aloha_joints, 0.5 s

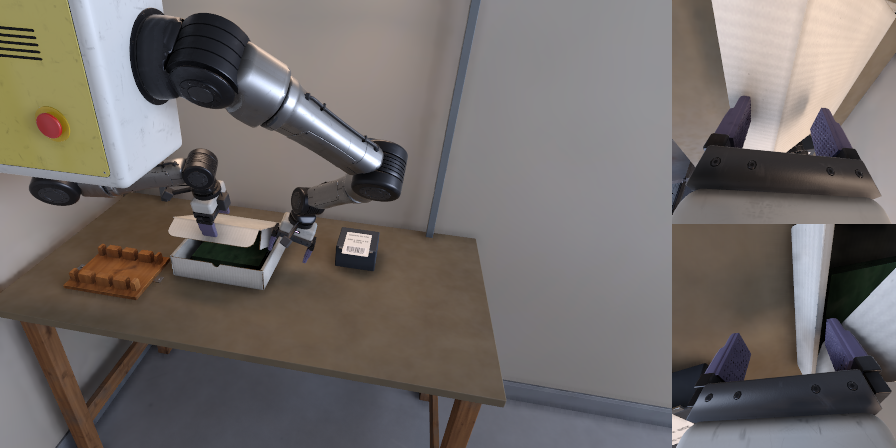R joints 38 47 -85 87 71 -45 34, 402 -253 78, -2 31 -95, -6 95 31, 93. L joints 27 7 -76 101 14 -97 -14, 337 -72 188, 26 -1 -96, 96 -3 26, 75. Torso joints 575. Base. Camera -574 -512 792, 84 11 -53, 16 -99 5
[0.476, 0.116, -1.326, 1.765, 0.236, -1.692, -0.246, 0.80, 0.665, 0.822, -1.476, 1.511, 1.233, -0.787, 0.597, 0.99, 0.575, 0.000, 0.000, 0.000]

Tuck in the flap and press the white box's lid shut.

[0.466, 0.108, -1.335, 1.638, 0.220, -1.569, -0.265, 0.80, 0.688, 0.881, -1.473, 1.571, 1.251, -0.809, 0.589, 1.00, 0.575, 0.000, 0.000, 0.000]
